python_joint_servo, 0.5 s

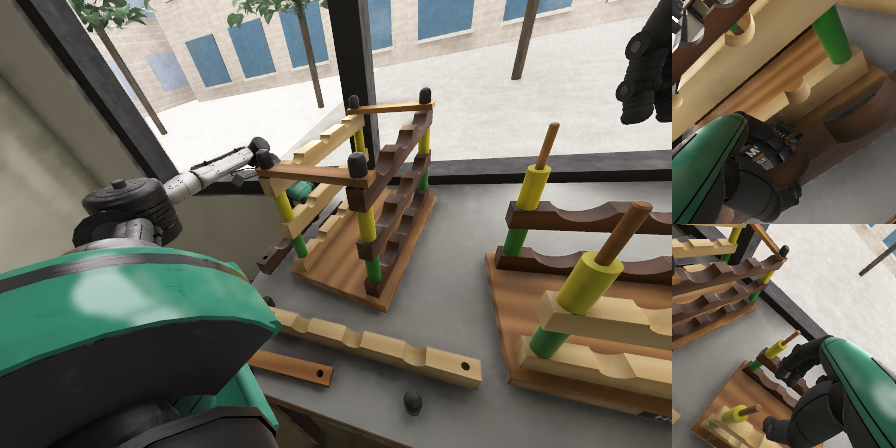R joints 150 29 -90 106 109 -72 45, 420 51 1123, 1 0 -100, 80 60 0, 41, tips 14 19 125, 24 75 125, 6 74 125, -10 40 66, -21 39 60. L joints 82 90 -76 62 131 -89 -101, 406 594 814, 1 0 -100, -35 94 0, 22, tips 15 -29 124, 23 -66 125, 6 -66 125, -10 -40 62, -21 -39 56. Torso joints 147. Base. Head 50 28. Camera 172 71 1197, 43 67 -60, 74 -64 -20
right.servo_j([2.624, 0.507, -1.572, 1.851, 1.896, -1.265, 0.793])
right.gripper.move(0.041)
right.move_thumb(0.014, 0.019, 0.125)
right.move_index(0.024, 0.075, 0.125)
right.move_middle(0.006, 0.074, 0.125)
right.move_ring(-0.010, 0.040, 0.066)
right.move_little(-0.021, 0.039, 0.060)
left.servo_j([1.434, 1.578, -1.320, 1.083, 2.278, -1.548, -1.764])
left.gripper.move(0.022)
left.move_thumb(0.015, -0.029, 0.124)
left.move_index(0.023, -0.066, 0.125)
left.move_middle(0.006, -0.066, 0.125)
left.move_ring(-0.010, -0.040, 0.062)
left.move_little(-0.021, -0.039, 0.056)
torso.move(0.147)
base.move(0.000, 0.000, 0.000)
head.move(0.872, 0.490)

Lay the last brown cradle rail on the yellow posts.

right.servo_j([2.624, 0.508, -1.572, 1.852, 1.894, -1.264, 0.794])
right.move_thumb(0.015, 0.018, 0.124)
right.move_middle(0.006, 0.075, 0.125)
right.move_little(-0.021, 0.039, 0.059)
left.servo_j([1.625, 1.535, -1.044, 1.039, 2.067, -1.881, -1.537])
left.gripper.move(0.007)
left.move_thumb(0.017, -0.051, 0.117)
left.move_index(0.023, -0.054, 0.122)
left.move_middle(0.006, -0.054, 0.121)
left.move_ring(-0.009, -0.041, 0.058)
left.move_little(-0.021, -0.040, 0.053)
